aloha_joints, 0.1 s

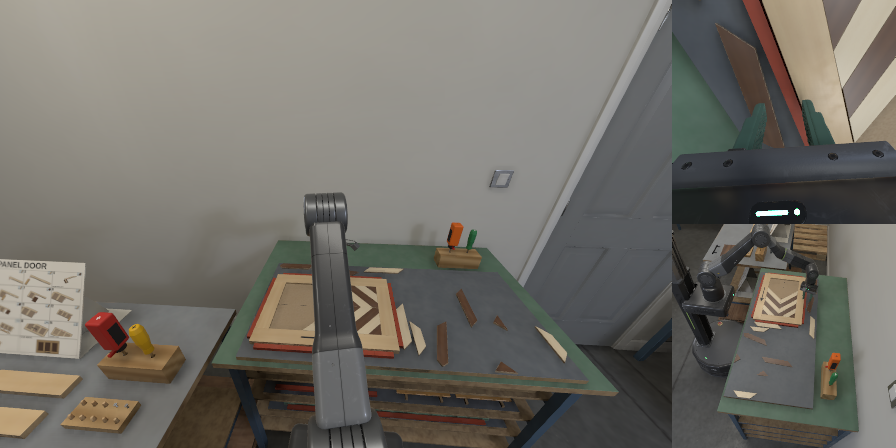R joints -11 60 54 0 66 117, 715 63 865, -1 0 -100, -96 28 1, 39. Torso joints 448. Base. Camera -76 7 1517, 88 6 -47, 7 -100 0
[-0.194, 1.051, 0.950, 0.001, 1.147, 2.048, 0.36, 0.448, 0.000, 0.000, 0.000]

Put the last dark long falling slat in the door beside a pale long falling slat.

[-0.177, 1.112, 0.825, -0.001, 1.203, 1.909, 0.36, 0.448, 0.000, 0.000, 0.000]
